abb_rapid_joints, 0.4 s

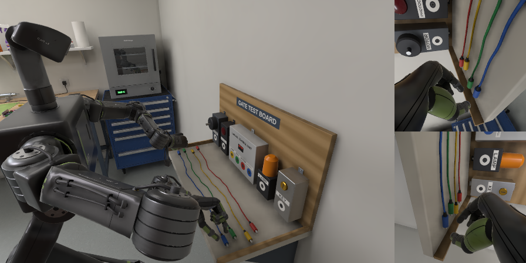R joints 90 46 -127 130 12 -95 64, 440 -276 42, 27 -72 -64, 94 34 2, 10, tips 15 29 124, 15 65 125, 6 44 74, -10 40 66, -21 39 60. L joints 66 42 -94 118 13 -114 53, 451 274 43, 2 77 -64, -100 2 -1, 10, tips 15 -29 125, 15 -64 125, 6 -44 74, -10 -40 66, -21 -39 59. Torso joints 433. Base. Camera 250 -684 585, 28 86 -42, 94 -33 -4
T_ROB_R: MoveAbsJ [90.3,46.2,-127.0,129.8,12.4,-95.5,64.0], vmax, fine, tool0;
T_ROB_R: g_MoveTo 10.5;
T_ROB_R: Set_thumb [14.8,28.9,124.0];
T_ROB_R: Set_index [15.0,64.9,125.3];
T_ROB_R: Set_middle [6.3,43.8,74.3];
T_ROB_R: Set_ring [-9.8,40.0,65.7];
T_ROB_R: Set_little [-21.5,39.1,59.5];
T_ROB_L: MoveAbsJ [66.3,41.7,-93.9,118.3,13.0,-113.5,53.0], vmax, fine, tool0;
T_ROB_L: g_MoveTo 10.0;
T_ROB_L: Set_thumb [14.8,-28.9,124.7];
T_ROB_L: Set_index [15.0,-64.2,125.5];
T_ROB_L: Set_middle [6.3,-43.6,74.1];
T_ROB_L: Set_ring [-9.8,-40.3,65.8];
T_ROB_L: Set_little [-21.4,-39.1,59.4];
Set_torso [433.1];
Set_base [0.0,0.0,0.0];

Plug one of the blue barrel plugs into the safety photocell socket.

T_ROB_R: MoveAbsJ [88.4,45.0,-126.7,127.6,12.2,-95.6,65.0], vmax, fine, tool0;
T_ROB_R: g_MoveTo 11.7;
T_ROB_R: Set_thumb [14.7,27.8,124.2];
T_ROB_R: Set_index [14.5,66.3,125.5];
T_ROB_R: Set_middle [6.2,44.0,74.3];
T_ROB_R: Set_ring [-9.5,40.1,65.8];
T_ROB_R: Set_little [-21.1,39.1,59.0];
T_ROB_L: MoveAbsJ [66.4,41.7,-93.9,118.3,13.0,-113.5,53.0], vmax, fine, tool0;
T_ROB_L: g_MoveTo 11.0;
T_ROB_L: Set_thumb [14.8,-28.3,124.9];
T_ROB_L: Set_index [14.7,-65.1,125.6];
T_ROB_L: Set_middle [6.2,-43.5,73.3];
T_ROB_L: Set_ring [-9.9,-40.4,65.8];
T_ROB_L: Set_little [-21.2,-39.1,59.6];
